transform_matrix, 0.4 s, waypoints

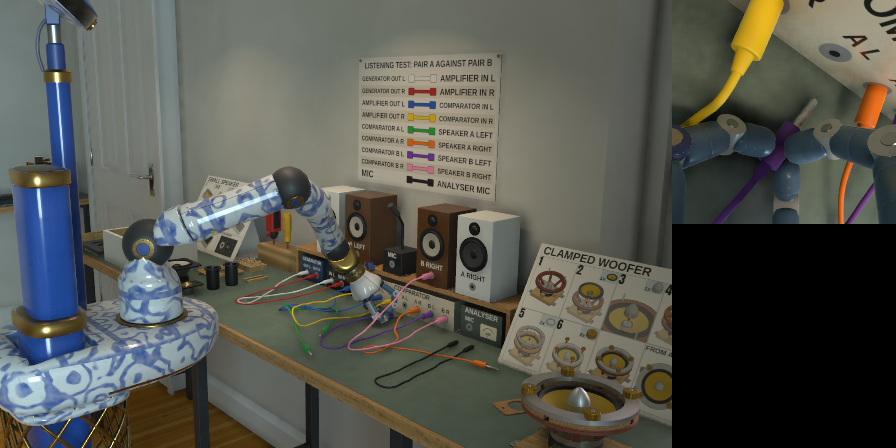R 693 -123 13, 52 -29 -80, -7 -95 30, 10, tips 0 -15 133, 8 5 130, -12 9 132. Base. Camera -594 -1432 642, 63 75 -20, 77 -64 0
matrix: 0.850 -0.069 0.522 0.693 0.101 -0.951 -0.291 -0.123 0.517 0.300 -0.802 0.013; gripper: 0.010; thumb: 0.000 -0.015 0.133; index: 0.008 0.005 0.130; middle: -0.012 0.009 0.132
base: 0.000 0.000 0.000

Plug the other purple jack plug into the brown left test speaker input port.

matrix: 0.849 -0.070 0.524 0.679 0.100 -0.952 -0.288 -0.122 0.520 0.297 -0.801 0.060; gripper: 0.000; thumb: 0.000 -0.009 0.129; index: 0.007 0.003 0.129; middle: -0.007 0.004 0.130
